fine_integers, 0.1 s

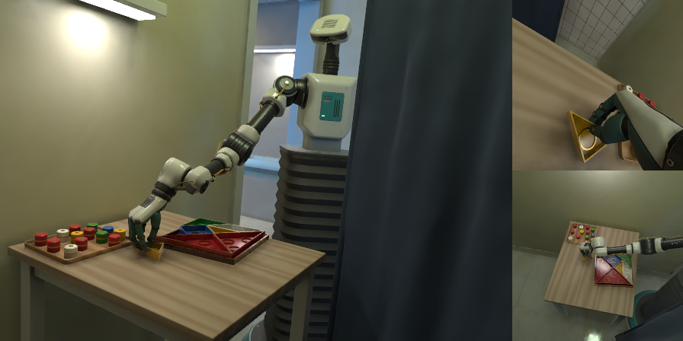R 501 -604 830, -3 3 -100, 66 -75 -4, 0, tips 15 38 125, 24 52 126, 7 54 126, -10 40 65, -21 39 59. Base. Camera 1536 -411 1206, -99 9 -14, 8 99 9
50064,-60392,82994,-29046,-10912,234,0,1506,3790,12472,2371,5204,12584,652,5375,12552,-982,4003,6531,-2133,3893,5921,0,0,0

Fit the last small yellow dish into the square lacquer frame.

50041,-60397,85350,-29051,-10922,223,0,1615,5076,12017,2223,4561,12318,550,4935,12293,-983,4004,6270,-2028,3891,5659,-1,11,0
